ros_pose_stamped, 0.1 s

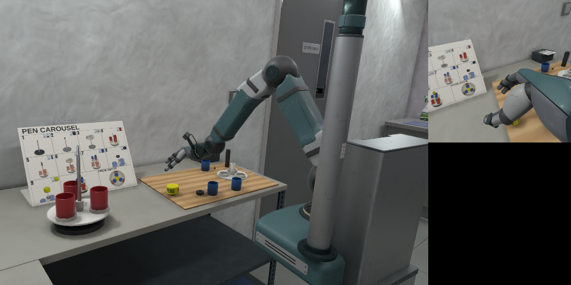R 653 200 146, 38 66 -64, 86 -51 -1, 65, tips 15 7 124, 21 86 126, 4 87 125. Camera -502 788 564, 80 -55 -24, -55 -83 7
pose: {position: {x: 0.6528, y: 0.1998, z: 0.1460}, orientation: {x: -0.787, y: -0.449, z: -0.365, w: 0.213}}
gripper: {position: 0.0647}
thumb: {thumb_x: 0.0147, thumb_y: 0.0068, thumb_z: 0.1245}
index: {index_x: 0.0213, index_y: 0.0864, index_z: 0.1256}
middle: {middle_x: 0.0038, middle_y: 0.0865, middle_z: 0.1253}

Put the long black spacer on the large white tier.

pose: {position: {x: 0.6728, y: 0.1451, z: 0.1479}, orientation: {x: -0.806, y: -0.411, z: -0.379, w: 0.194}}
gripper: {position: 0.0648}
thumb: {thumb_x: 0.0147, thumb_y: 0.0069, thumb_z: 0.1245}
index: {index_x: 0.0212, index_y: 0.0873, index_z: 0.1256}
middle: {middle_x: 0.0038, middle_y: 0.0867, middle_z: 0.1254}
